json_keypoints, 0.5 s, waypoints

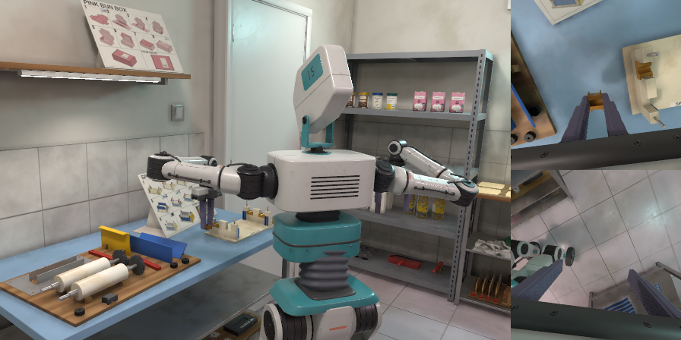R 220 -439 171, 0 0 -100, 0 -100 0, 128. L 445 291 87, 0 0 -100, 52 -86 0, 25. Base. Camera -1148 631 635, 93 -32 -19, -32 -95 3
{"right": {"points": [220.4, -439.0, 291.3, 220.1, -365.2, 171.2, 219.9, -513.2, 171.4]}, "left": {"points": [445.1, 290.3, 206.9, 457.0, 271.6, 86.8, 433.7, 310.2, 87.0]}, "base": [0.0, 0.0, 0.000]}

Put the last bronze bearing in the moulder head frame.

{"right": {"points": [220.4, -439.1, 291.5, 220.2, -365.2, 171.5, 220.0, -513.2, 171.6]}, "left": {"points": [480.5, 183.9, 249.2, 486.4, 175.9, 129.2, 474.9, 192.2, 129.2]}, "base": [0.3, 0.0, 0.000]}
